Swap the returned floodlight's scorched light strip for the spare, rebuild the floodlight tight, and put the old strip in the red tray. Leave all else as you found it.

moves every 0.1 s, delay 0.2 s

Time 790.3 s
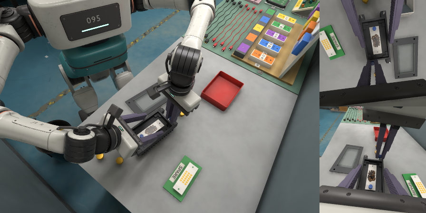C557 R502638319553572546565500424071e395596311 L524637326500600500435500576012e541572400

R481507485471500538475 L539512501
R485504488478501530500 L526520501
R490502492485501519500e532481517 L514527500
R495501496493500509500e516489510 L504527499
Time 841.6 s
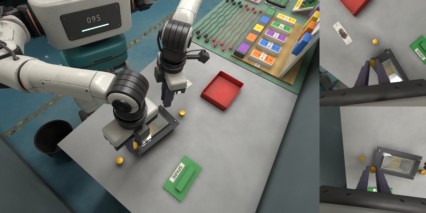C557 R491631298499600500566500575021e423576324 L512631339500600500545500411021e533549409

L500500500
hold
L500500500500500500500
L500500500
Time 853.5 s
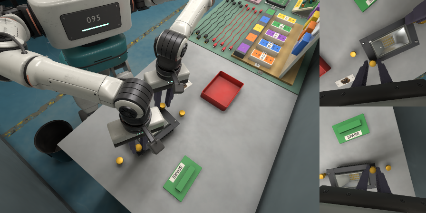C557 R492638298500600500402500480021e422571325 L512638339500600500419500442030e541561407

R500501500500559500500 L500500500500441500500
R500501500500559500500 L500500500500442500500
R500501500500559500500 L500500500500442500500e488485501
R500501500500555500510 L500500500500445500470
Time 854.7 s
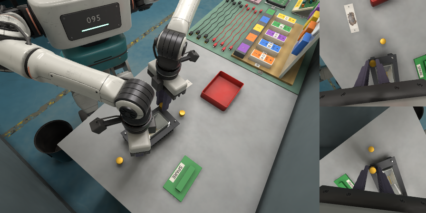C557 R492638298500600500483500598030e423568327 L512638339500600500560500420021e534552408

hold
R500500500500475500500 L500500500500525500500
R500500500500450500500 L500500500500550500500
R500500499500442500500 L500500500500558500500
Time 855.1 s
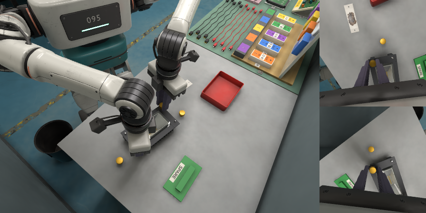C557 R492638298500600500468500595030e423568327 L512638339500600500548500412021e535553408

R500500500500442500500e499503498 L500500500500558500500
R500500500500441500500 L500500500500558500500
R500500500500441500500 L500500500500559500500
R500500500500441500500 L500500500500559500500e507511499
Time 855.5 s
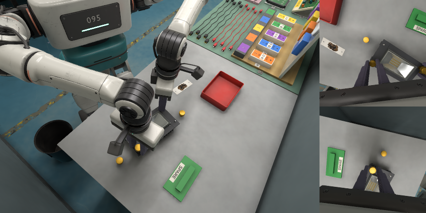C557 R492638298500600500406500535030e422570325 L512638339500600500462500407021e540559408

R500500500500441500500 L500500500500559500500
R500500500500441500500 L500500500500559500500
R500501500501441500500 L500500500500559500500
R500500500501442500500 L500500500500558500500e503509497
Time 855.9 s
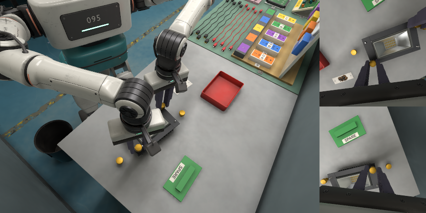C557 R492638298500600500421500439030e421573324 L512638339500600500401500483021e543564407

R500500500500442500500 L500500500500558500500
R500500500500441500500 L500500500500559500500
R500500500500441500500 L500500500500559500500
R500500500500441500500e499500500 L500500500500559500500e502507498
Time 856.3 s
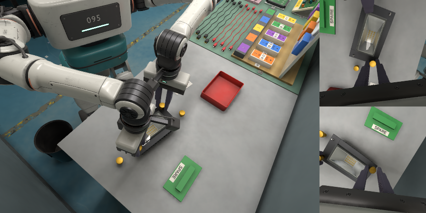C557 R492638298500600500498500400030e421575323 L512638339500600500425500566021e545569406

R500500500500441500500 L500500500500559500500
R500499500500441500500 L500500500500559500500
R500500500500441500500 L500500500500559500500
R500500500500442500500 L500500500500559500500e501506498
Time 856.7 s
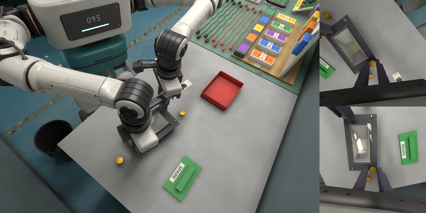C557 R492638298500600500569500428030e421576323 L512638339500600500494500600021e546573406

R500501501501442501500 L500500500500559500500
R500500500500441501500 L500500500500558500500
R500500500500441500500 L500500500500558500500
R499500500500441500500 L500500500500559500500e501505499
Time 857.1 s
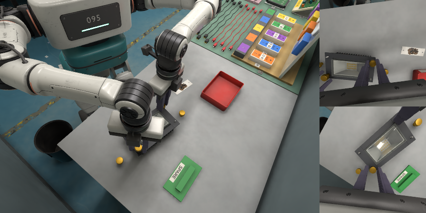C557 R492638298500600500600500508030e421578322 L512638339500600500574500568021e547576405

R500500500500445500470 L500500500500556500510
R500500500500463500500 L500500500500538500509
L500500500500513500500
R500500500500519500500 L500500500500481500500
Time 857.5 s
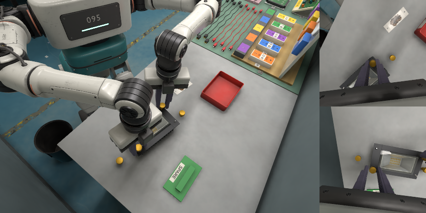C557 R492638298500600500567500575030e421579322 L512638339500600500600500498021e547578404

R501500500500546500500 L500500500500454500500
R500500499500557500500 L500500500500443500500e499492502
R500500499500558500500 L500500500500442500500
R500500499500559500500 L500500500500441500500
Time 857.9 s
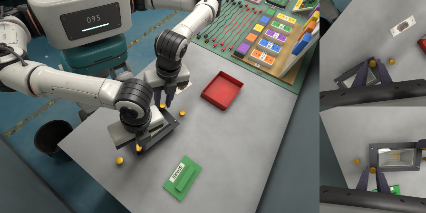C557 R492638299500600500595500530021e421579322 L512638339500600500587500550030e547577405

R500500499500559500500e501493502 L500501500500441500500
R500500499500559500500 L499500500500441500500
R500500499499559500500 L499500500500441500500e497490502
R500500500499559501500 L500500499500441500500
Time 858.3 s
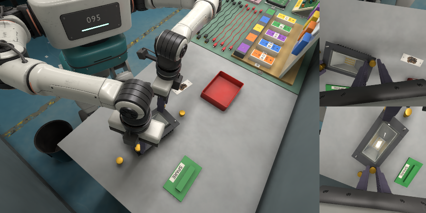C557 R492638298500600500583500444021e421576323 L511638339500600500515500599030e546574405

R500500500500559500500 L500499499500442500500
R500500500500559500500 L500500500500442500500
R500500500500559500500 L500500500500441500500e497489503
R500500500500559500500 L500500500499441500500
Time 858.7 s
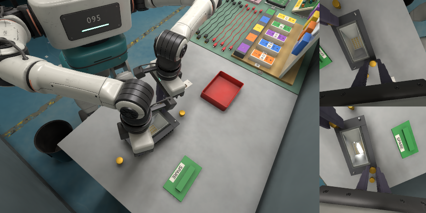C557 R492638298500600500508500400021e421575323 L511638339500600500433500574030e545570406

R499500500499559500500 L500500500499441500500
R500500500499559500500 L500500501500441500500
R500500500500558500500 L500500500500441500500e495489502
R500500500500558500500 L500500500500442500500
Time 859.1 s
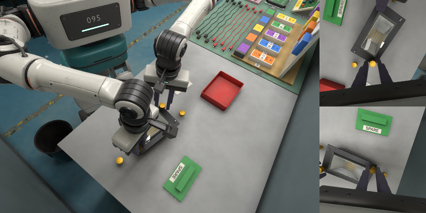C557 R492638298500600500427500431021e421574324 L512638339500600500400500493030e544566407

R500500500500559500500e502492504 L500500500500442500500
R500500500500559500500 L500499500500441500500
R500500500500559500500 L500499500500441500500e492486502
R500500500500559500500 L500500500500441500500
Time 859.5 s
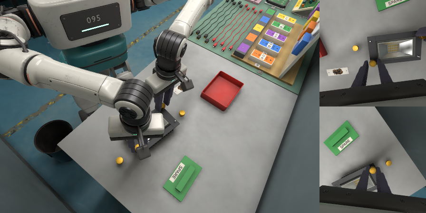C557 R492638298500600500401500513021e422571325 L511638339500600500443500418030e541561407

R500500500500559500500 L500500500500441500500
R500500500500559500500 L500500500500442500500
R500500500500555500510 L500500500500445500470
R500500500500537500509 L500500499500463500500
